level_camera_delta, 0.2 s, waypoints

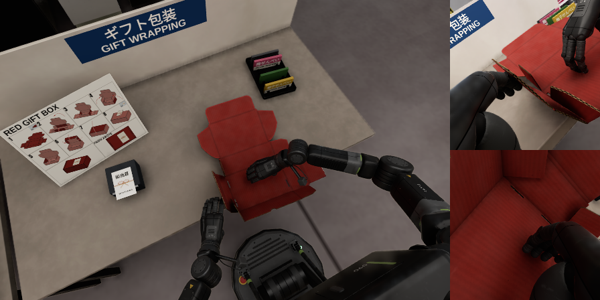R 163 1022 310, -5 99 9, -93 -1 -36, 76, tips 15 0 124, 20 89 125, 4 92 125, -12 93 121, -28 94 107. L -7 947 131, 14 91 38, 2 38 -92, 96, tips 15 16 120, 21 -111 120, 4 -112 121, -12 -115 118, -28 -111 97. Base. Camera 1818, 1 92 39, 100 -1 0

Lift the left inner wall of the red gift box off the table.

R504516499501500497499t500503501i500502501m500499500r500500500l500499500 L513491515502501500500t499505498i501490495m500497499r500499500l500499499 B500500500
